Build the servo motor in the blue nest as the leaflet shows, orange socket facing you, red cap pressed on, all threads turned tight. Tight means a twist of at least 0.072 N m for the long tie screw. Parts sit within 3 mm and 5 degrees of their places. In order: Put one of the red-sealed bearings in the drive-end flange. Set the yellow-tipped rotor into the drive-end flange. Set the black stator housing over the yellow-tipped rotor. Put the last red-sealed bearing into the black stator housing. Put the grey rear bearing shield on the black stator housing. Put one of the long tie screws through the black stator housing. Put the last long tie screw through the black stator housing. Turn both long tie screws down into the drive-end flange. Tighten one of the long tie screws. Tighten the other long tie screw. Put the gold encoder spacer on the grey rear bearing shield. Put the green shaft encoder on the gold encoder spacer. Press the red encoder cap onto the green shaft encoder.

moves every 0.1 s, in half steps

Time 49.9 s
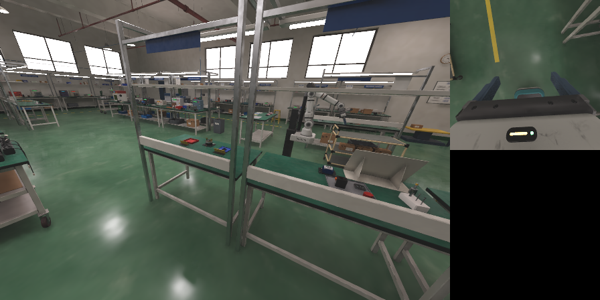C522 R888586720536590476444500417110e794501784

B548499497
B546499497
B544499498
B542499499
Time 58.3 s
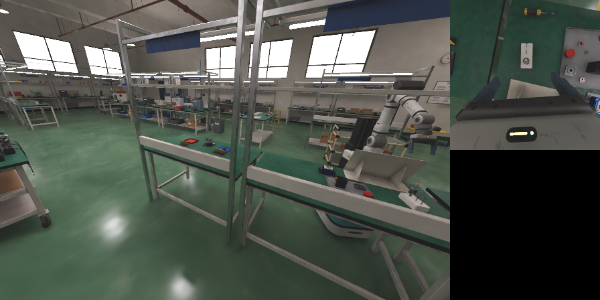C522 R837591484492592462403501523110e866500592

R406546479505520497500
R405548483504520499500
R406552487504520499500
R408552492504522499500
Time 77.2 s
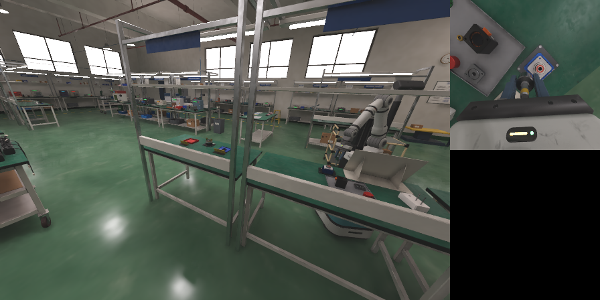C522 R752632553479598492467500595034e828509577

R464512568499518502500
R475512547502514501500
R486516525502508501500
R495512509500504500500
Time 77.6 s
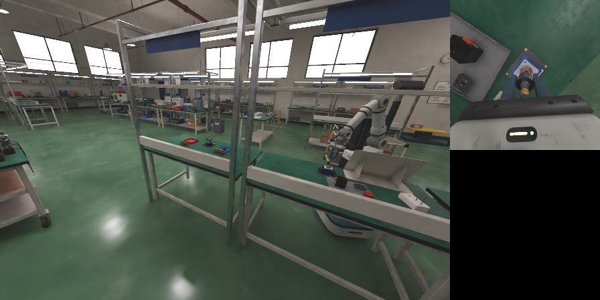C522 R747636561478597494476500597034e824510580

R499504502
hold
hold
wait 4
R499508502
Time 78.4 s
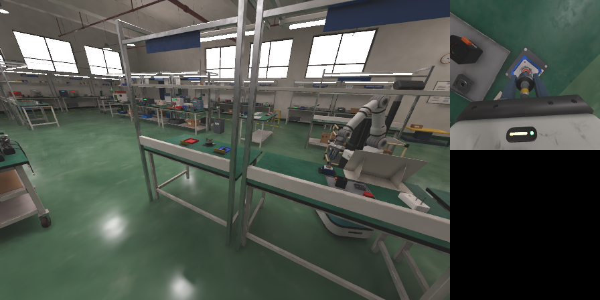C522 R747636561478597494476500597034e823511580

R499522502
R499540502
R500552500
R500552500
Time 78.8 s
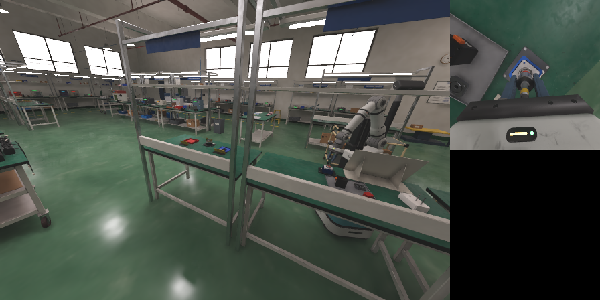C522 R747644562478597494476501597034e817514579

R500542500
R500528500
R502516501
R502506501
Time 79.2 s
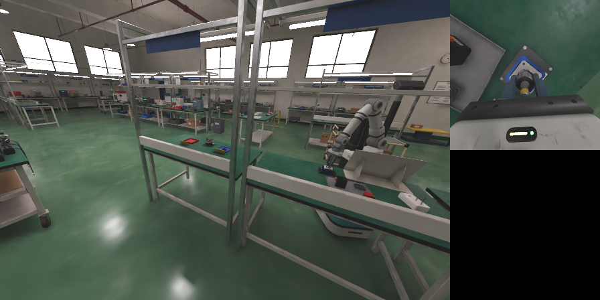C522 R747652562478597494476500597034e812517578

hold
hold
hold
R500502500502500501511
hold
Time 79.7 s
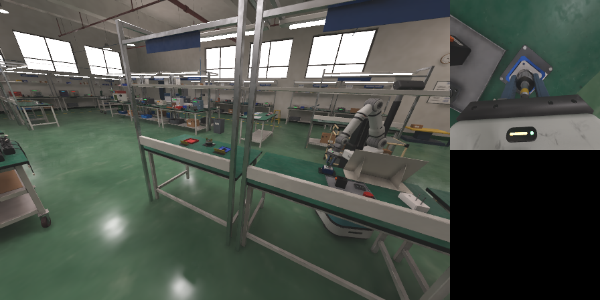C522 R747652562478597495476500597035e812517577

R500502500500500500500
hold
R500494500
R502478501
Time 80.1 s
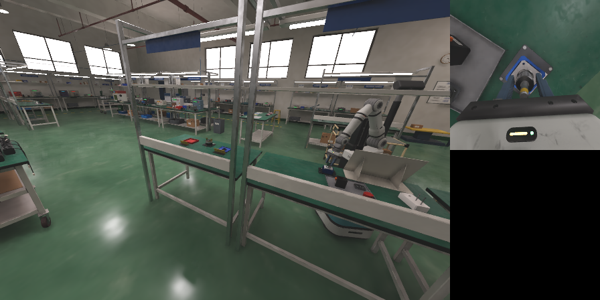C522 R747652562478597495476500597045e812517578

R504458501
R508436500
R509422499
R506418487500494500500
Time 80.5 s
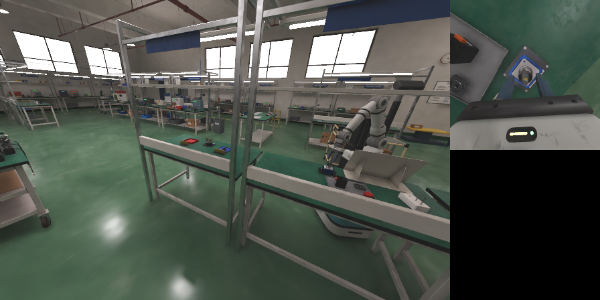C522 R748639562478597495476500597045e822511580

R503422471501488498500
R495438444501480498500
R489456421501470498500
R486478410501466498500
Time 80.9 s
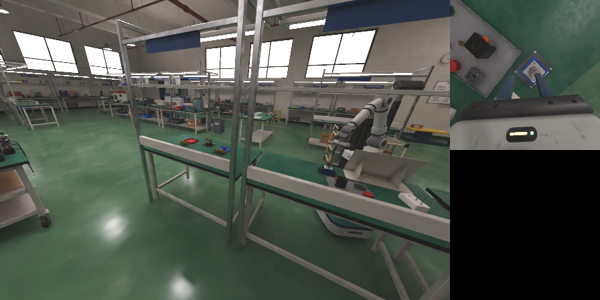C522 R748626551480598492462500593045e829508578

R484496409501466498500
R484510409500466500500
R484520411500464500500
R486528412501464498500
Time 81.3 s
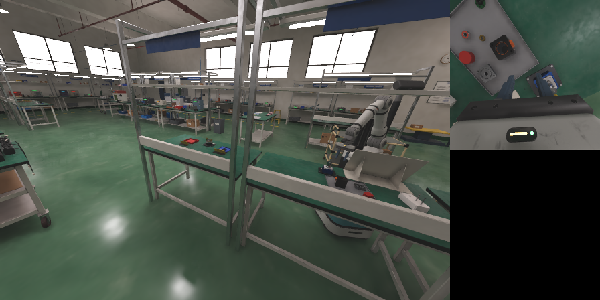C522 R744627531483598488440499580045e822513570

R487534414499466497540
R487538421498466499540
R487538427500468500540
R488538444500476500540
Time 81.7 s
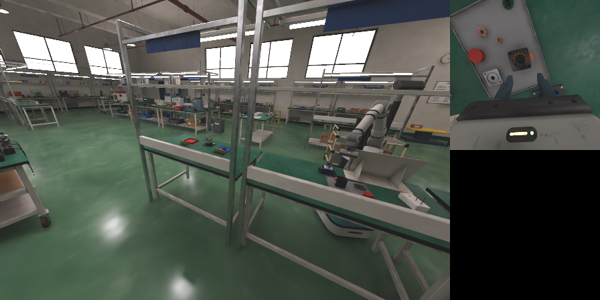C522 R742635514488598485422500562056e814520560

R491536462497482501532
R496528480497488501500
R498518493
R499508497
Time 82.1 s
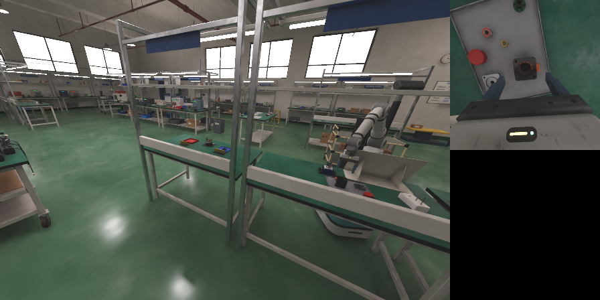C522 R741641508489598483416500554088e810525556

R500502500500500500500
hold
hold
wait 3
R499514502500498500500
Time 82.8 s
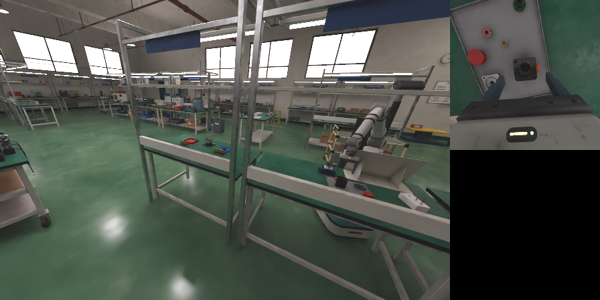C522 R741642508489598483416500554088e810525556

R498532499
R495548496
R494552492
R496546492
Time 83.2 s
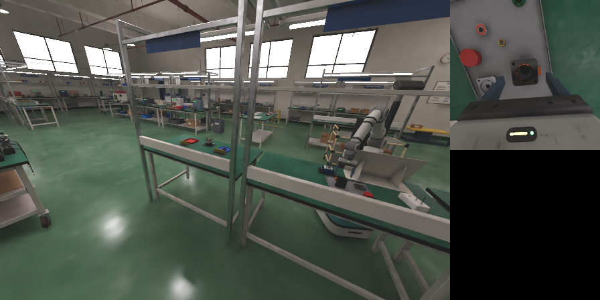C522 R740651507489598483416500554088e805530554

R497538495
R497526495
R497514497
R499506497
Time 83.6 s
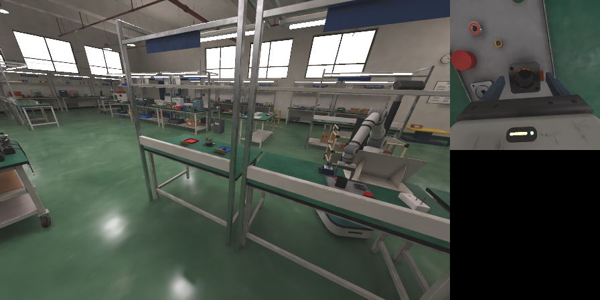C522 R739657506489598483416500553088e803533552

hold
R502500501
hold
R500500500500500500460
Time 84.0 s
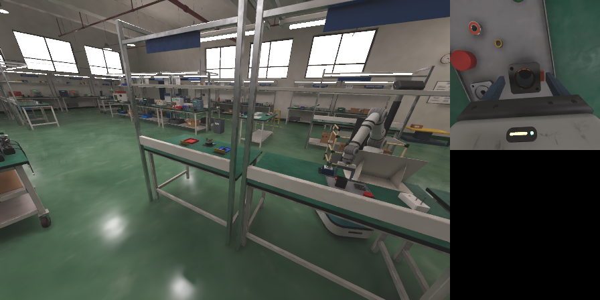C522 R739657506489598483416500554088e803533552

R500500500500500500460
R500500500500500500460
R500498500500500500460
R500498500500500500460
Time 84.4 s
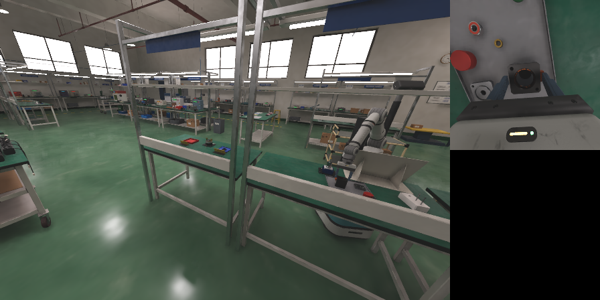C522 R739657506489598483416500554072e803533552

R500500500500500500460
R499496502500500500490
R501476503500500500490
R502452507500504500490
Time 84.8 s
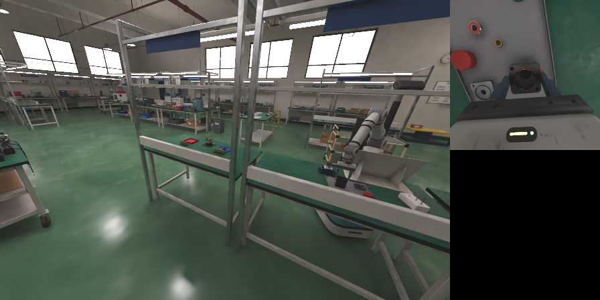C522 R739656507490598483416500554066e803533552

R502434521500518500500
R505430537500530500500
R508436542501536498500
R508442542501536498500
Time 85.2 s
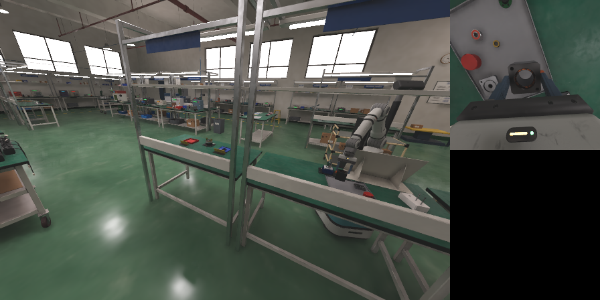C522 R740644512488598485425500566066e810524558

R508446542503538499500
R507448544500538500500
R507448546500536500500
R508448547500536500500
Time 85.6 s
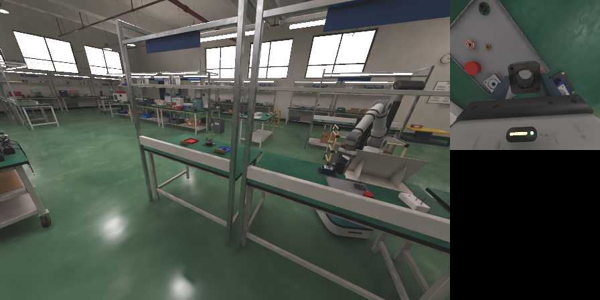C522 R741634521485598490446500584066e816518564

R507450544500538500500
R508452547500538500500
R508452549499536502500
R510452549499536502500
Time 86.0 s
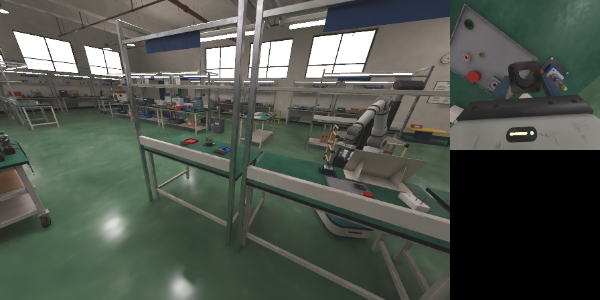C522 R743623532482598495475500597066e824512570

R510456549499536502500
R509458551500538500500
R510462554500538500500
R510464555499536502500
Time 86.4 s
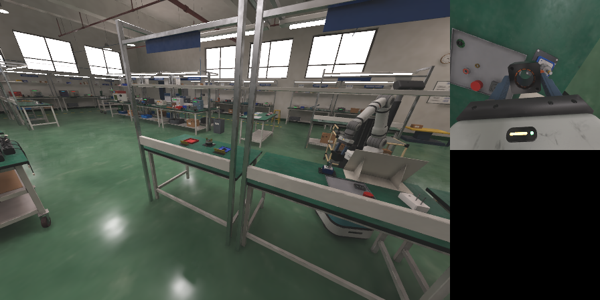C522 R745614544481598500503500600066e830508575

R511468558499536502500
R512472560500536500500
R511482558500536500500
R509492551502536501500
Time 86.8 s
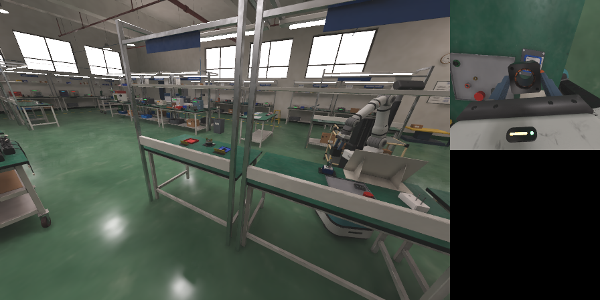C522 R747609556481598505529501596066e836506580

R508516536502532501500
R505532523500528500500
R503532511500518500500
R501520503500508500500
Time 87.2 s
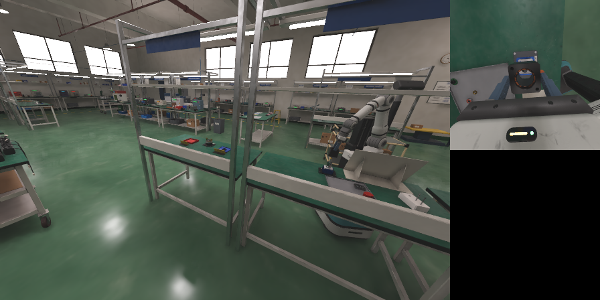C522 R748615562483598509548500588066e834506580

R501506498
hold
R502494501
hold
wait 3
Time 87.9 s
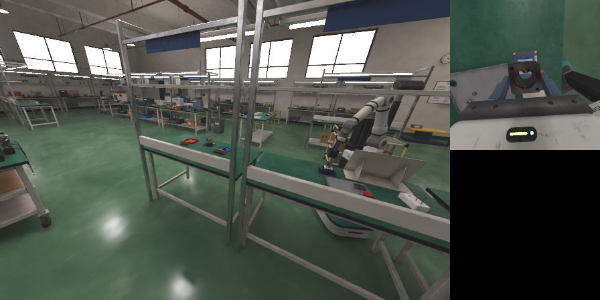C522 R748617562483598509549500587066e833507580

R499516502501502503500
R499540502
R499562502
R500572500
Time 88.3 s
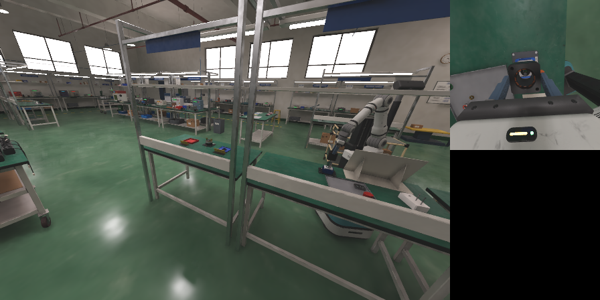C522 R748623562482598510550500587066e829508579

R500574500
R502568501
R502554501
R502538501
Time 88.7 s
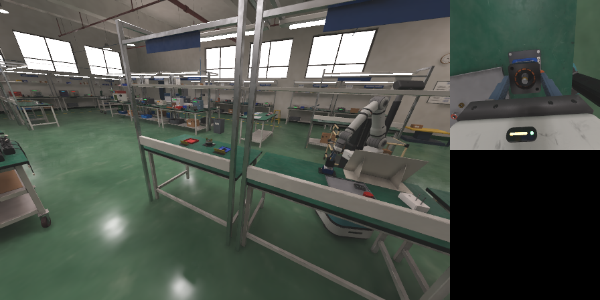C522 R748641562482598510550500587066e819513576

R500524500
R500514500
R500504500
hold
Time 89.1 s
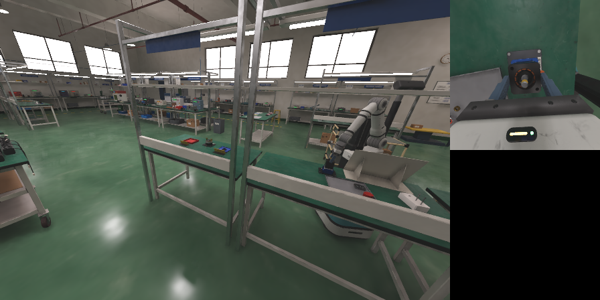C522 R748644562482598511550500587066e816515575

hold
R500500500
R499502502498500499510
hold
hold
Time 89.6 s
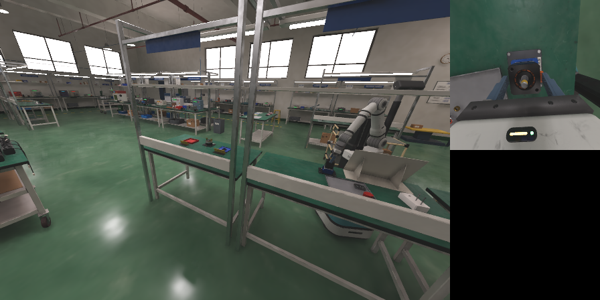C522 R748644562482598510550500587076e816515575

hold
R503494499
R503476497
R506454495
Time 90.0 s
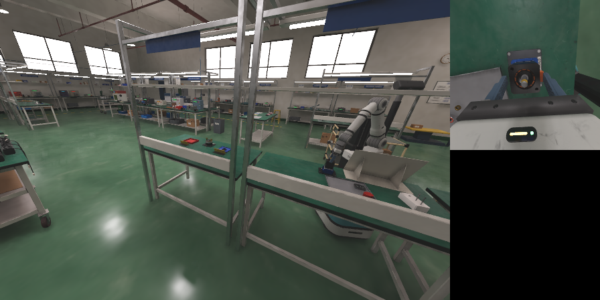C522 R748643562482598510550500587076e818514575

R507432490500498500500
R508424480500494500500
R507440450500482500500
R504466421499472502500
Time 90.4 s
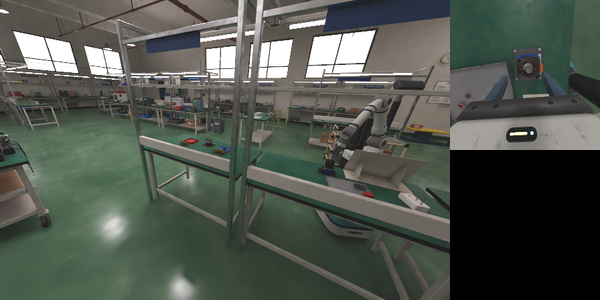C522 R750628557481598509544501590076e827509576

R498492405499466504500
R499506403499464504500
R499512403501462504500
R497514403501462504500
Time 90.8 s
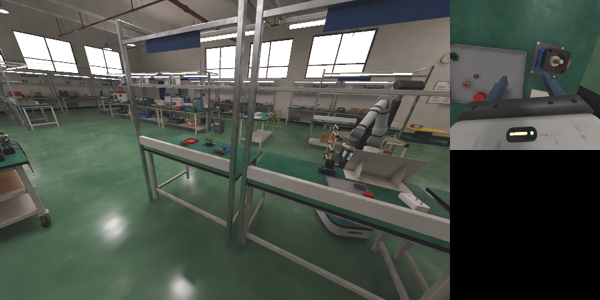C522 R750628536477597503519501598076e827511569

R497518403499462504500
R498520405499464504500
R498522405499464504500
R498524405498462506500
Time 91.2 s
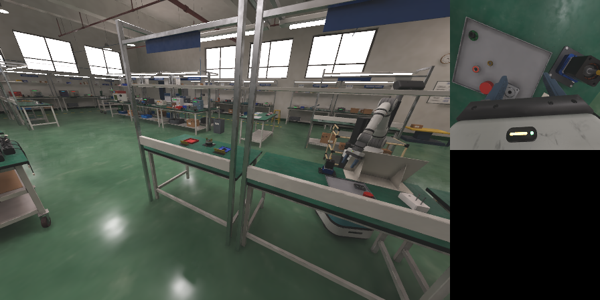C522 R749632518474597498495501600076e823516560

R498530407498462506500
R499534410498464506500
R499538410497464503500
R500540412497464503474
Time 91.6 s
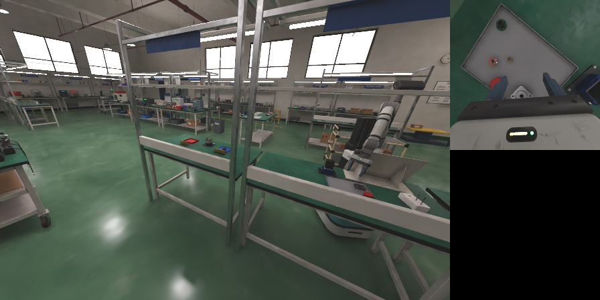C522 R749639498472596489468501595076e819522549

R500542412496464505500
R500544414496464507500
R498546413496464507500
R498544420496466507500
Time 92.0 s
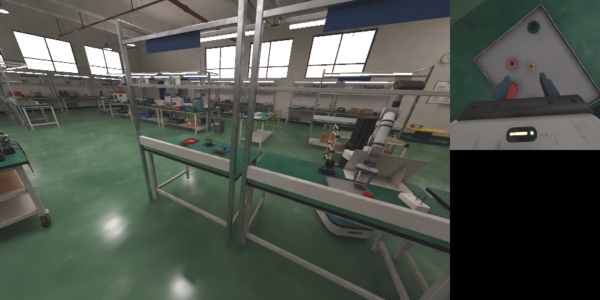C522 R749650476473594479441501580057e814532539

R497542436496472505500
R495538455498480506500
R496528474499486504500
R496518486
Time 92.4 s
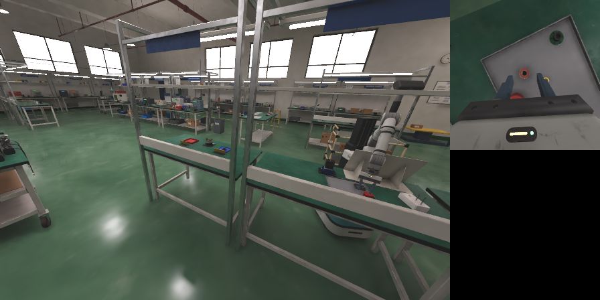C522 R748657466474593474429500570050e811540532

R497508497498498499500
hold
hold
hold
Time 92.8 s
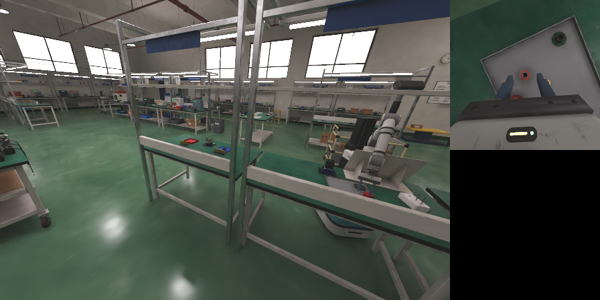C522 R748659465474593473427500569050e810541532

hold
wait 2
R500518500
R499536497
R494544492
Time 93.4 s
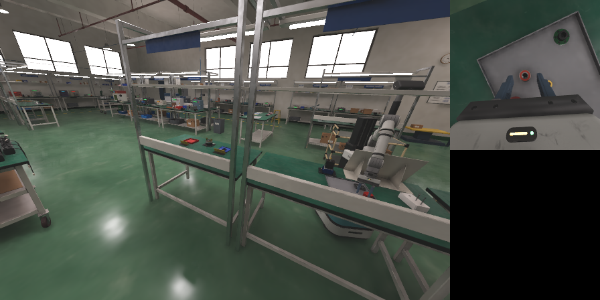C522 R748664465475593473427500569050e809543531

R491540489
R492528491
R495518496
hold
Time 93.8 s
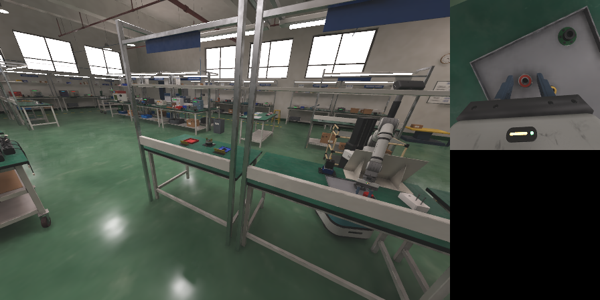C522 R746669463474593473427500569050e807549528

R500502500
R500500500
hold
R500500500500500500460
R500500500500500500460
R500500500500500500460
